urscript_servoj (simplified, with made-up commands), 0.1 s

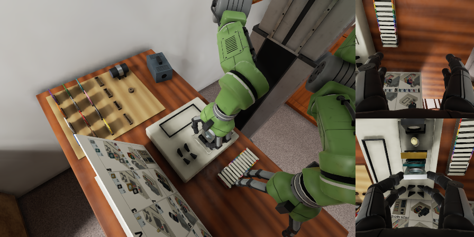R joints -46 -14 54 55 39 -123 -2, 357 68 127, -1 -11 -99, -1 99 -11, 44, tips 18 -28 147, 18 31 147, -18 28 146, -18 -28 146. L joints 20 -17 28 97 53 -139 -56, 382 306 151, 0 0 -100, -1 100 0, 126, tips 18 74 147, 18 -74 147, -18 -74 147, -18 74 147. Torso joints 813. Base. Camera 628 192 623, -39 -38 -83, -78 63 8
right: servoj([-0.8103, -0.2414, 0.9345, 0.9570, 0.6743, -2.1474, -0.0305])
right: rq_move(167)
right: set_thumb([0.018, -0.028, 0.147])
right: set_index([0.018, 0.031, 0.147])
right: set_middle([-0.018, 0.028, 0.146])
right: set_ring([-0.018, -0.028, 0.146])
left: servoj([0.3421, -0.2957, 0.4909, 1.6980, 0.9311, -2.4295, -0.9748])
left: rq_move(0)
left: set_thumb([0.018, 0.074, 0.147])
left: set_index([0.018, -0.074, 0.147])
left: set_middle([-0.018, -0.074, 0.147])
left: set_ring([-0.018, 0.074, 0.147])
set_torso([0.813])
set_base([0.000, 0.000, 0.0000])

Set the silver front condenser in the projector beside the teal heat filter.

right: servoj([-0.8101, -0.2446, 0.9332, 0.9610, 0.6720, -2.1430, -0.0334])
right: rq_move(174)
right: set_thumb([0.018, -0.027, 0.146])
right: set_index([0.018, 0.029, 0.146])
right: set_middle([-0.018, 0.027, 0.146])
set_base([0.000, 0.000, 0.0001])
